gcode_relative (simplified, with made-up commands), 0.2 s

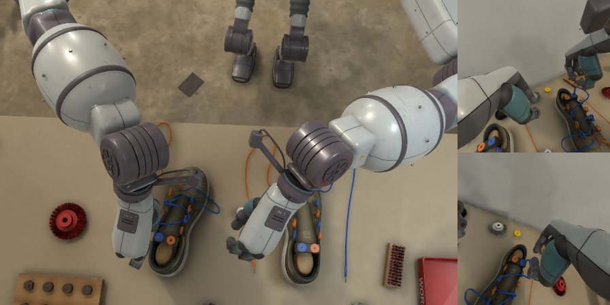R 944 -175 184, -4 0 -100, 98 -19 -4, 3, tips 24 41 133, 27 76 135, 8 54 93. L 916 -2 205, 9 -38 -92, -99 9 -14, 3, tips 22 -41 153, 24 -75 155, 9 -55 93. Base. Camera 980 5 1023, -27 -6 -96, -16 99 -1

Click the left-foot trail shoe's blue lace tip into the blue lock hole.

T1 G91 G1 X-1.4 Y1.9 Z-1.1 A0.2 B0.0 C-13.7 S3.1
